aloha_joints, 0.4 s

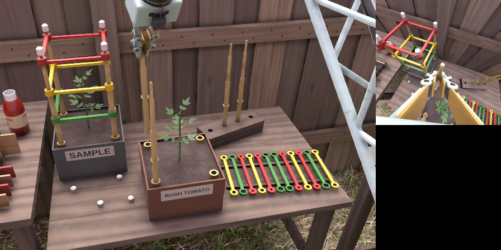R joints 46 39 85 0 23 0, 756 -748 521, 38 -39 -84, -72 -70 0, 11. Torso joints 166. Base. Camera 289 211 1000, 26 -77 -58, -95 -33 1
[0.800, 0.682, 1.480, 0.003, 0.409, -0.006, 0.06, 0.166, 0.000, 0.000, 0.000]

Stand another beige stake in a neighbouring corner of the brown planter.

[0.802, 0.690, 1.481, 0.008, 0.402, -0.010, 0.00, 0.166, 0.000, 0.000, 0.000]
